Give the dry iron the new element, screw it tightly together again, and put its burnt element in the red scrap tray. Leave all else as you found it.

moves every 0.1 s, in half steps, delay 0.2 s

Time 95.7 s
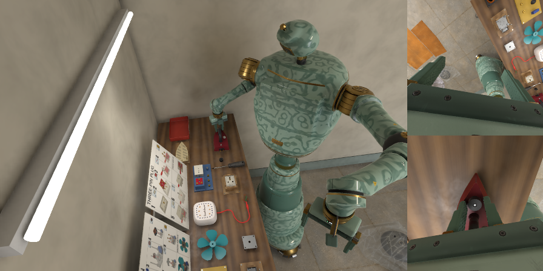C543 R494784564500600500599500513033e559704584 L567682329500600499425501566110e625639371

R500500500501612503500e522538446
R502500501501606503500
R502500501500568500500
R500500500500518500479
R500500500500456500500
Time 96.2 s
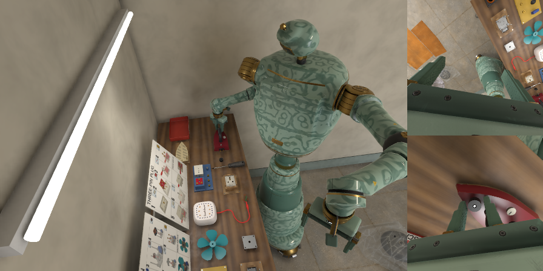C543 R494784564500600500571500429033e564713572 L567682329500600499425501566110e625639371

R500500500501410498500e487474542
R498500499501390498500
R498500499501386498500e476464549
R499500497499386497500
R499500497499388497500e469462544
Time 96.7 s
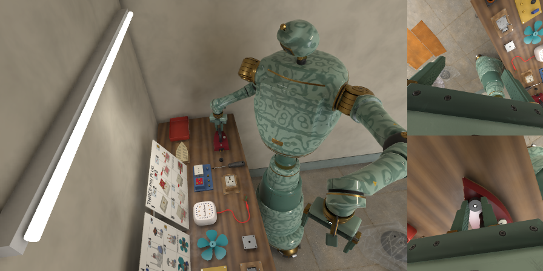C543 R494784565500600501600500495024e560706582 L567682329500600499425501566110e625639371

R501500498500388496500
R501500498501394496500e465464536
R501500498501432498500
R501500498501484498510
R501500498500542500500
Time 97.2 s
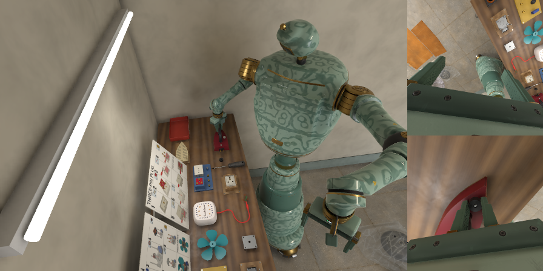C543 R494784565499600500565500576024e553696592 L567682329500600499425501566110e625639371

R502500501500590500500e527534467
R502500501500610500500
R502500501500612500500e531542456
R499500502502612501500
R499500502502614501500e525540450
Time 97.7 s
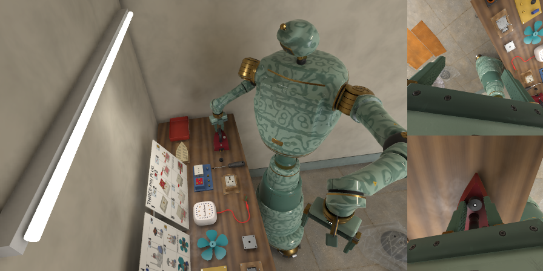C543 R494785564500600500599500513034e559704584 L567682329500600499425501566110e625639371

R502500501501614503500
R502500501501606503500
R502500501500566500500e510524467
R500500500500516500478
R499500502500456500500
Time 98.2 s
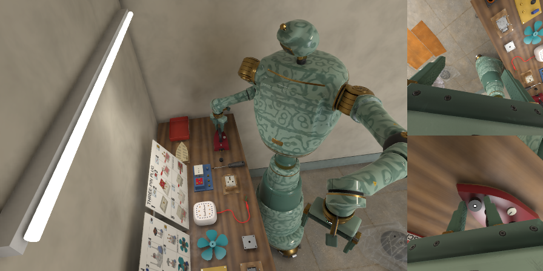C543 R495785564500600500570500429034e564713572 L567682329500600499425501566110e625639371

R497498501501412498500
R499498502501390498500e479464550
R500498500501386498500
R498498499501386498500
R498498499499386497500e468460546
